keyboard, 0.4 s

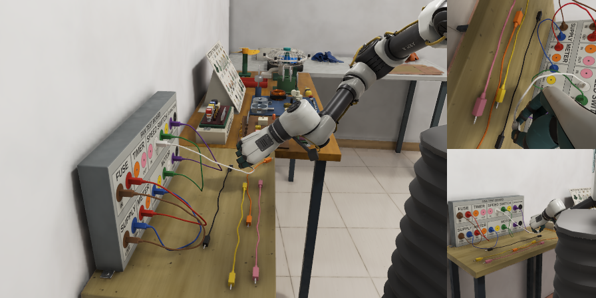R 60 475 935, -39 67 63, -73 19 -66, 2, tips 15 34 124, 17 56 126, 6 45 63, -10 42 56, -22 42 51. Base. Camera 532, 0 42 91, 100 0 0

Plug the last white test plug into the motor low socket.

> a29 r7 s34 q15 l3 x2 thumb 0 -5 1 index -1 3 1
